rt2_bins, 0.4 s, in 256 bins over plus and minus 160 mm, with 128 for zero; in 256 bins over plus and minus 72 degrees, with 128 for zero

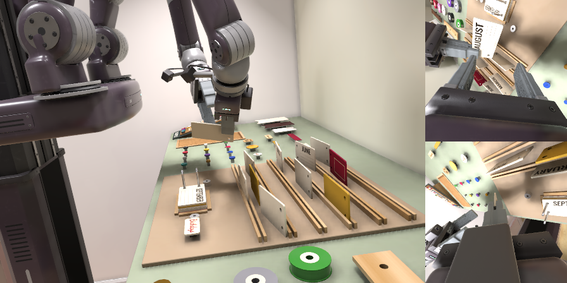R 355 -98 142, -4 61 -79, -29 -76 -58, 2. L 326 2 166, 11 -70 -71, -11 70 -71, 70. Base. Camera 275 -832 292, 5 97 -23, 99 -9 -12

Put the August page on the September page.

0 112 126 129 138 108 141 254 104 88 118 128 128 113 65 128 128 128
